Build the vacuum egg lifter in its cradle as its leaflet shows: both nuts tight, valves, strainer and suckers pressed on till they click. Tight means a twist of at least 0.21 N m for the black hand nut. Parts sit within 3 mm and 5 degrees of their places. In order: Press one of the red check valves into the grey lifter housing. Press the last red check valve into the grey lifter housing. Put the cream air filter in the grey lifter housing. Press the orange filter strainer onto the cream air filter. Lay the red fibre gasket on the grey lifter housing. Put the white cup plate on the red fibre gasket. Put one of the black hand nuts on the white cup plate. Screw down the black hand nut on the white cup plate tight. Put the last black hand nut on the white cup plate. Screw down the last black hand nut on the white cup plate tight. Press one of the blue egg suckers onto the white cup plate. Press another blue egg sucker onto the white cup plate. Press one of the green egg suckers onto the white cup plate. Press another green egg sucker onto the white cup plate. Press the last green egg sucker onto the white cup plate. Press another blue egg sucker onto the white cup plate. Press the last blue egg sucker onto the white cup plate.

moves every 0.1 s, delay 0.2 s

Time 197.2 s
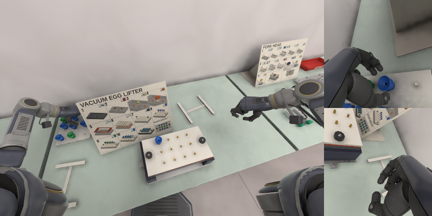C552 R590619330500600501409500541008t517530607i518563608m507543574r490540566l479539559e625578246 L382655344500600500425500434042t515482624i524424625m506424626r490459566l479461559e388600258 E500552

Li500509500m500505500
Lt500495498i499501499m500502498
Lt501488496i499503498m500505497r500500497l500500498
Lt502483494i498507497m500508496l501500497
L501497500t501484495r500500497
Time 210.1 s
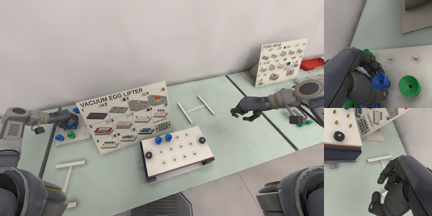C552 R590619330500600501409500541008t517530607i518563608m507543574r490540566l479539559e625578246 L367658340500600500438500422022t515473625i524436626m506436626r490460566l479461559e386599256 E500552

L500500499t501484496l501500497
Lt502486496i499506498r500500497
L501500499t502485496i499508498m500507497r500500497l501499497
Lr500500497
L501500498m500508497r500500497l500500498
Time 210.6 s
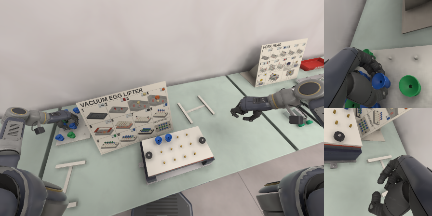C552 R590619330500600501409500541008t517530607i518563608m507543574r490540566l479539559e625578246 L367658340500600500438500422021t515472624i524436626m506437625r490460563l479461557e386599256 E500552

Lt502485496r500499497l500500498
Lt502484496l500500498
Lt502482495i498509497m499509497r500499498l500499498
L501492499t503480494i498511497m499510496r500499498
L501476499l500499499
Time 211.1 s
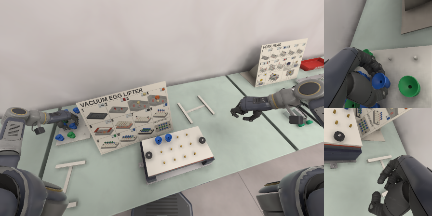C552 R590619330500600501409500541008t517530607i518563608m507543574r490540566l479539559e625578246 L367658340500600501438500422020t515472624i524437626m507437625r490459558l479460553e386599255 E500552

L501460499r499499499l500499499e490487493
L503450498r499499499e488483492
L506447498500499500500e489482493
L508446498500498500500
L511447497
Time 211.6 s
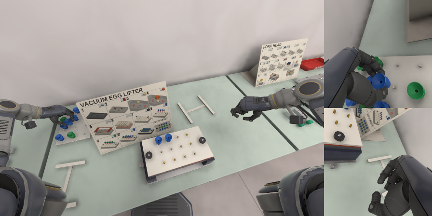C552 R590619330500600501409500541008t517530607i518563608m507543574r490540566l479539559e625578246 L368643339500600500438500422020t515472624i524437626m506437625r490458556l478459551e383595252 E500552

L515448496500499500500
L519450496500499500500e492482497
L523452495499499499500e492481497
L527454494500498499500e493483498
L531457493
